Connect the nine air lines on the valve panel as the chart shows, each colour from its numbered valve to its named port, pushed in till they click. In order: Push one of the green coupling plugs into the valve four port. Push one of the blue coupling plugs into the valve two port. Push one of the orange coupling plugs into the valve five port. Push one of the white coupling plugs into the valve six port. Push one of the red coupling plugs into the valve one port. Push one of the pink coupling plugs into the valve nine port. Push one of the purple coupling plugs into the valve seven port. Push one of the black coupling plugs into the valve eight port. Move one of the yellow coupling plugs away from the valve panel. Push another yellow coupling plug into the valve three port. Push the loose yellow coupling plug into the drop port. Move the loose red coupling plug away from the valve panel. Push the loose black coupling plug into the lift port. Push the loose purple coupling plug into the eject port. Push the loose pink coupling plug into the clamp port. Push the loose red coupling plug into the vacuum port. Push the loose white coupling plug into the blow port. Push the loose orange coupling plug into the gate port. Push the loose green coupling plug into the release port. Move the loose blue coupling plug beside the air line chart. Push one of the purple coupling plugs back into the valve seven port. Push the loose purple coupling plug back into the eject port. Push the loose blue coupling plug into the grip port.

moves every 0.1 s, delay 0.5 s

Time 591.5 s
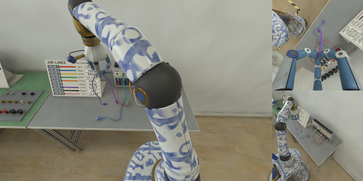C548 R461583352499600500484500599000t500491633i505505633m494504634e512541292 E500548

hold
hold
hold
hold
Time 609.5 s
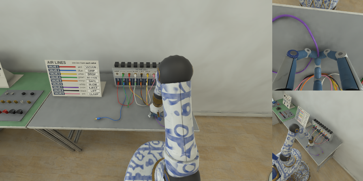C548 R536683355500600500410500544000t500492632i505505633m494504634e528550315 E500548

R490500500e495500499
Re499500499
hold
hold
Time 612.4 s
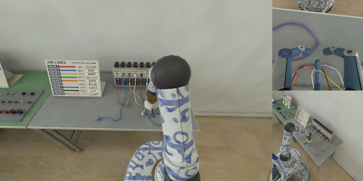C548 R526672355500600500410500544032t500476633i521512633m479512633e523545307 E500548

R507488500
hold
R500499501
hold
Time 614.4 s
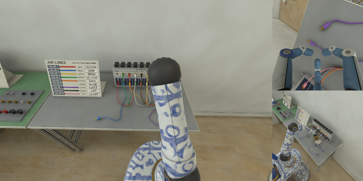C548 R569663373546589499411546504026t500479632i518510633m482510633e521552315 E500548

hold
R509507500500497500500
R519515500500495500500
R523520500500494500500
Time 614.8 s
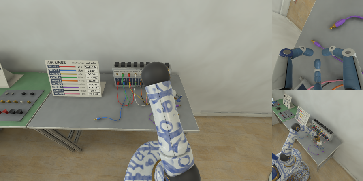C548 R575670377554584502416554497026t500479632i518510633m482510633e517561323 E500548

R522521500500494499500
R514521499
R508520499500499500500
R502512500
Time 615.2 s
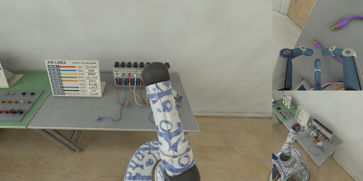C548 R577672377554584503416554495026t500479632i518510633m482510633e518561323 E500548

hold
R500501500i500501500
hold
Rt500503500i497499500m503499500
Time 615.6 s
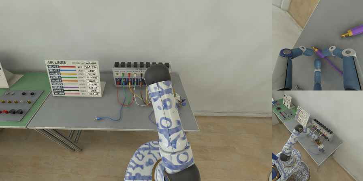C548 R585681377555583506417555490026t500479632i518510633m482510633e520566329 E500548

R501501500t500505500i495498500m504498500
R502501500m504498500
R502501500t500504500i495498500m504498500
R501501500t500504500i495498500m504498500
Rt500504500m504498500
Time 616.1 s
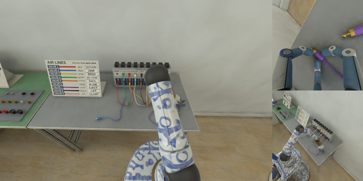C548 R585683377554584507417555490026t500479632i518510633m482510632e521569330 E500548

Rt500500499i498499498m502499498
Rt500502498i496498496m504498496
hold
Rm504499498
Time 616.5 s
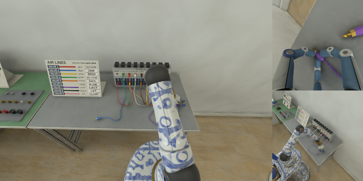C548 R586683377554584507417555490015t500484632i513507633m486508633e521569330 E500548

Rm504499498
R500499500i495498497m505498497
R500489497t500502499m506498496
R498478494500498500500t500502499i494497496m507498496e496483486
R492470491501492499500t500502499i493497495m507497495
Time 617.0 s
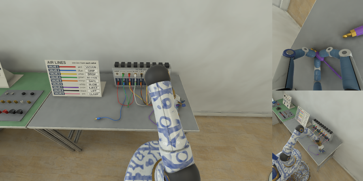C548 R586683377554584507417555490013t500485631i512506632m487507632e521569330 E500548

R485468490501485498500t500502499i492497495m508497495
R480474490502479497500t500502499i491497494m508497495
R478481491502477497500t500502499i490497494m509497494
R476484491501477497500t500502499i490497493m510497494
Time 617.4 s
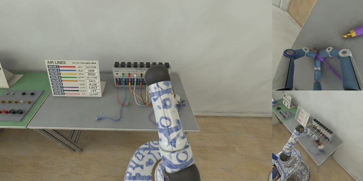C548 R586682377554584506417555490012t500486631i512506632m487506632e521568329 E500548

R476484491501477497500t500503499i489497493m511497493
R476485491502476497500i488497492m512497493
R477485492502476497500m512497492
R477486495503477497500t500503498i487496491m513496491
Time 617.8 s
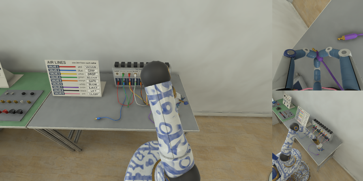C548 R580670374554582519422557475010t500488630i512505631m487505631e515557318 E500548

R476489498503477498500
R474494504505477500500
R474498509506478503500t500503499
R474501513506478504500i487497491
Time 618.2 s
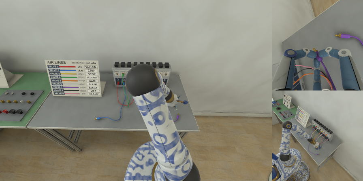C548 R570663370547579538437561452009t500489630i512505631m487505631e504552306 E500548

R473502515507478505500m514497491
R472503516508478505500
R474503515509478505500
R478503513509481505500i486497490
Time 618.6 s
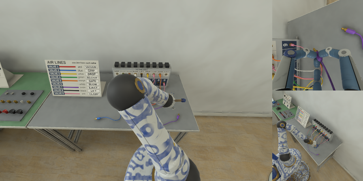C548 R559658370533576556458565437009t500489629i512505631m487505631e493554298 E500548

R484502510508486504500
R491501506505492502500
hold
Rm514497490
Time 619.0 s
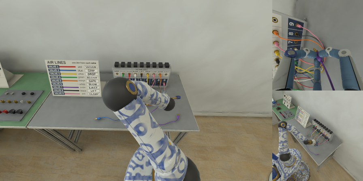C548 R547659376509571570475569432009t500489630i512505631m487506631e490559302 E500548

Rt500502500
hold
Ri485497490
Rt500501500m515497490
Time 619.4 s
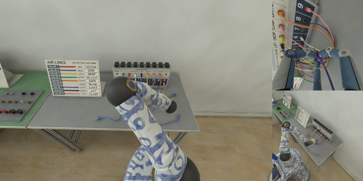C548 R539659381491564577486575436009t500489630i512505631m487506631e490564308 E500548

R500502506502500501500
R500505516504500501500i485497489
R500508524505501500500
R499509526506502500500
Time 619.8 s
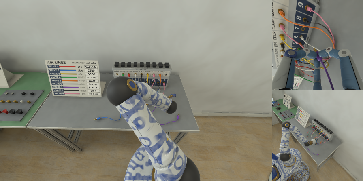C548 R539659381490563577486575436009t500489630i512505631m487506631e490564309 E500548

R499510527506502500500
R499511527506501500500m515497489
R500511527505501500500
R499511526504501500500
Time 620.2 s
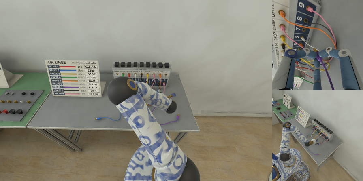C548 R539660384490561578485577438009t500489630i512505632m487506631e490567311 E500548

R499511527504501500500t500500501
R499510528504501500500
R500507526
R500504524t500506496i486493491m514494491
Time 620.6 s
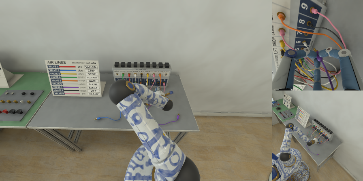C548 R539664396491555583484582445009t500489630i512505632m487506631e489576317 E500548

R500501518
Rt500507496
R500499502m514493490
hold
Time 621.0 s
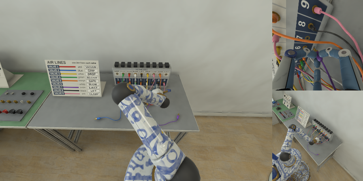C548 R538668407492550586484585449009t500489630i512505632m487506631e489584323 E500548

Rm514494491
Rt500505498i487494491m513494492
R500499502t500504498i488495492m512495492
R500497507499500500500i489495492m511495493
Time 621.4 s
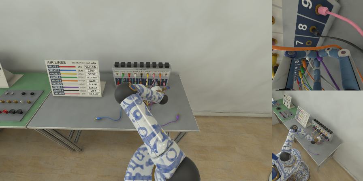C548 R538670414492550586483585450008t500490630i512505633m487506632e491587325 E500548

R500496510498499500500t500503498i490496493
R500495510498499500500t500503499i491496494m510496494
R501496507t500502499i491497495m509497495
R500498504
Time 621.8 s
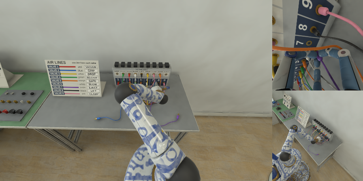C548 R538670415492550587483585450008t500490630i512505633m487506633e491587325 E500548

Rt500502499i492497495m508497495
Rt500501500i493498496m507498496
hold
R500499493
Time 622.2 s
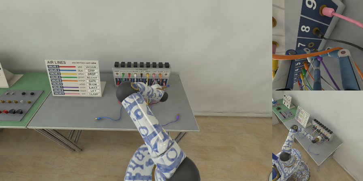C548 R538668418492551585484584448008t500490630i512505633m487505633e492585326 E500548

R500499481i494498497m506498497
R499498471499500500500i494499497
R500497465t500500501m506499497
R500494463498500500500
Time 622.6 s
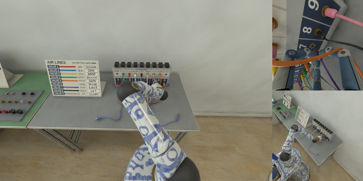C548 R538668419492552585484584448008t500490631i512505633m487505633e493585326 E500548

R501490463498500499500i495499497m505499497
R502488464496499499500t500499500i495500498m505500498
R503489464495499499500i496500498m504500498
R505489464493499499500
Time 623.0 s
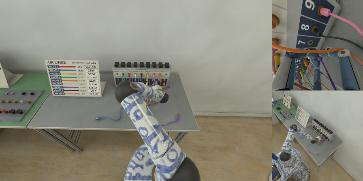C548 R538667412492552585484584448008t500490631i512505633m487505633e491583324 E500548

R506490464491500498500
R511493467489504497500t500499501i498501499m503501499
R517497474489511497500i497502499m504501499
R513499485492510498500
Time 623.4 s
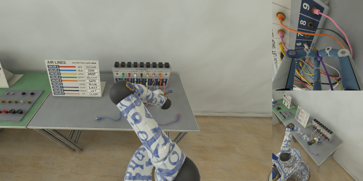C548 R539664397492555583485582445009t500490632i512505633m487505633e489576317 E500548

Ri496501498m505500498
hold
R500500500500500500500i495500497m506500498
Rm506499497
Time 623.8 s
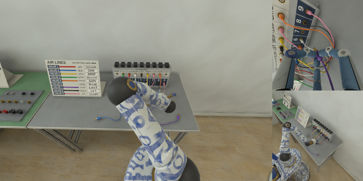C548 R541660382495564577486576436010t500489632i512505634m487505633e490565309 E500548

Rm506499497
Ri494499497
R506502497498505499500m507499497
R515505492495512497500i493499496m507499496
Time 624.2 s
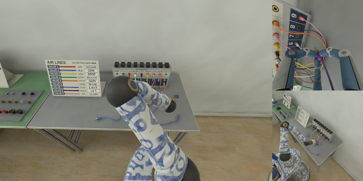C548 R545660378503569572481571433011t500488633i513507634m487507634e491561305 E500548

R522508488494518496500
R525509487494521495500i492499496m507499496
R526511488495523495500i492499496m508499496
R526511490495523496500
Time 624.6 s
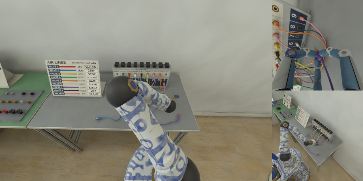C548 R545660378503569572481572433011t500488633i513507634m488507634e491561305 E500548

R526512496496523499500i491498495m508498496
R524512503496523501500
R523513508496523503500i490498495m509498495
R522513509496523503500
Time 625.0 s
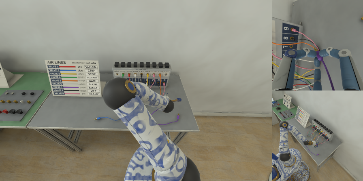C548 R554664373522573564469568433010t500488633i512507633m488506633e489561304 E500548

R523515509496522504500
R523518510496520504500i490498494m510499495
R520520509498515503500i489498494
R513521506499508501500m510499494
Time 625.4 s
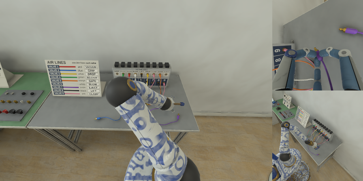C548 R565669371542576549449564443010t500488633i512506633m488506633e491563308 E500548

R506514503m511499494
R502506501
Ri488499493
hold
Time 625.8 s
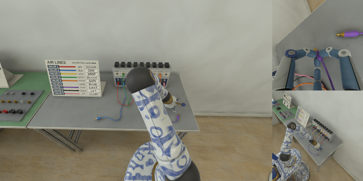C548 R575676374550581530430559459010t500488633i512506633m488506633e506562319 E500548

Rm512499494
Rt500499500i489499493m511500494
Rt500493500i494503494m506503494
Rt500490500i498505494m502505494
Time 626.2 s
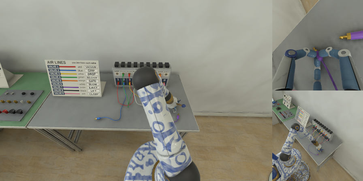C548 R578682376552582526427558463010t500488633i512506633m488506633e509567325 E500548

Rt500493500i499505495m501506495
Ri500504497m500505497
Ri500502499m499503499
Ri501502500m499502500
Ri501501501m499502501
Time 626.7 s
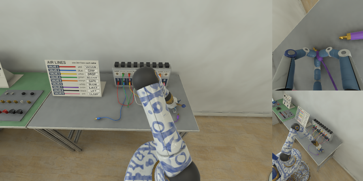C548 R578682376551582526427558463011t500486633i512506632m488506632e509567325 E500548

Ri502501502m499501502
Ri502501502m499501502
Ri503498502m497498502
R499492499i503497502m497497502
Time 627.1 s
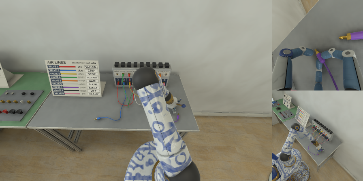C548 R578682376551582526427558463022t500479633i513512629m486513629e509567325 E500548

R498481498
R492477496500499501500m499498501
R486480493
R488488493499500500500
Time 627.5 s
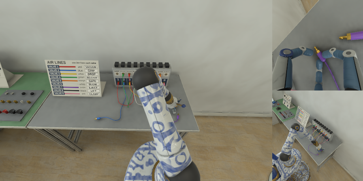C548 R578682376551582526427558463026t500479633i515514630m485514631e509567325 E500548

R494495497
hold
hold
R501502500500506500500
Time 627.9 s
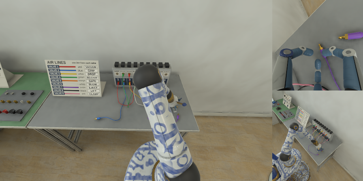C548 R577676375551582527427557463026t500479633i518511632m482511632e511561320 E500548

R503504501500512501500
R504505503500516501500
R505505502500517501500
R505506502500517501500
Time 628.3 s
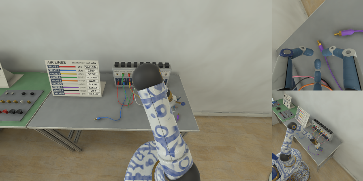C548 R573673373551582526427557462026t500479633i518511632m482511633e510558317 E500548

R505507502500517501500
R504510502499516501500
R504513501499514501500
R504516501500508501500
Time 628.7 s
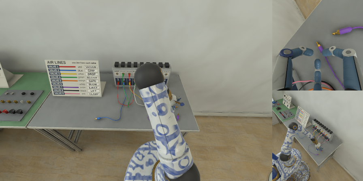C548 R574674374553583519422556473026t500479633i518511632m482511633e512559319 E500548

R503515500
R502510500
R500503500500500500500
hold
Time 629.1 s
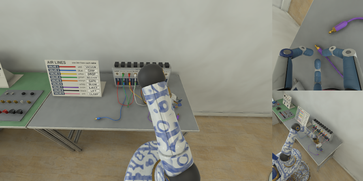C548 R576677374555583505417555493026t500479633i518511632m482511633e515564325 E500548

hold
Rt500503500i498499501m502499501
R500501500t500505500i496498501m504498501
Rt500505500i496498500m504498500
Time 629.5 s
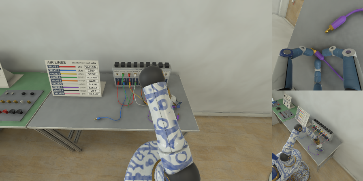C548 R578683374555584501416555499026t500479633i518510632m482510632e516569329 E500548

Rt500504500i495498500m505498500
Rt500504500i495498500m505498500
Rt500500499i499500499m501500499
Rt500502498i497498497m504498497
Ri496498496m504498496
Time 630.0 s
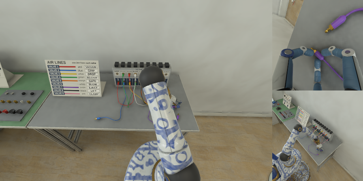C548 R578683374554584501416554499022t500481633i517509633m483509633e516569329 E500548

Rt500503499i495498497m505497497
R500501500
Rm505498497
Ri494498497m506498497
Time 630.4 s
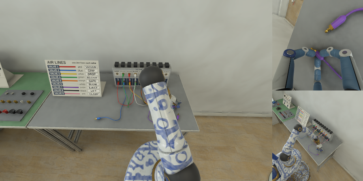C548 R578683374555584501416555499015t500485632i513507633m487507633e516569329 E500548

hold
hold
R500488497t500503499i493497495m507497495
R498476494500498500500i492497495m508497495e496481484
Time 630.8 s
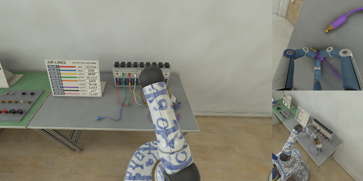C548 R578683374555584501416555499012t500486631i513507632m487506632e515569329 E500548

R493469492501490499500t500503499i492496494m509496494
R487471492501481498500i491496494
R484478494501476497500t500503499i490496493m510496493
R482484495502474496500i489496493m511496493
R482487496502473496500i488496492m512496492
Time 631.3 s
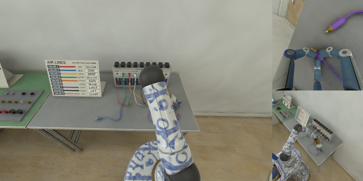C548 R577680373555584501416555499011t500487631i513506632m488506632e515568328 E500548

R481488496501473497500t500503498i487495491m512496491
R482488496501473497500t500504498m513495490
R482488497502473497500i486495490m514495490
R482488497502474497500t500503499
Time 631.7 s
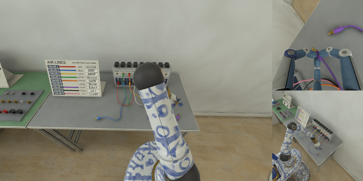C548 R572670371554582518421557477010t500488630i513506632m488506632e511557317 E500548

R481490499503474498500m514495489
R479494505505474500500t500502500e478512492
R476497511507475503500i485495489e484514501
R474498515509475505500m515496489e489516510
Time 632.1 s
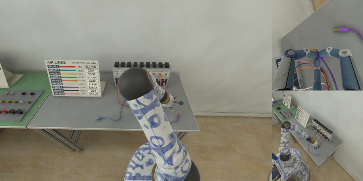C548 R564664370546579540439561450009t500489629i513506632m488505632e501554306 E500548

R473500517510475506500
R474501521510476506500i485496489
R476504526510478506500
R483508536508485504500t500501501
